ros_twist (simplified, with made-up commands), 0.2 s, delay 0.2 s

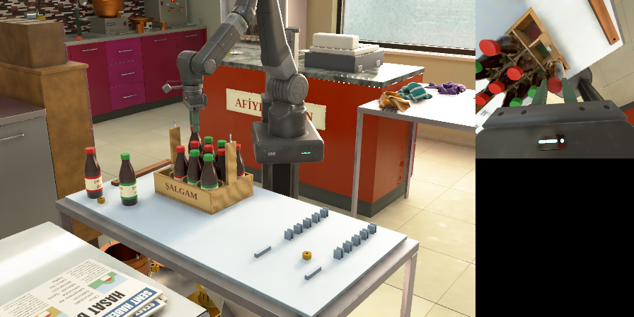R 273 -349 215, 0 1 -100, -96 -27 0, 27. Base. Camera 1999 -257 724, -94 3 -34, 4 100 -2

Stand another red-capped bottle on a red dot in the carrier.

twist: {linear: {x: 0.002, y: -0.003, z: -0.049}, angular: {x: 0.00, y: 0.00, z: 0.00}}
gripper: {position: 0.043}
cmd_vel: {linear: {x: 0.000, y: 0.000}, angular: {z: 0.00}}
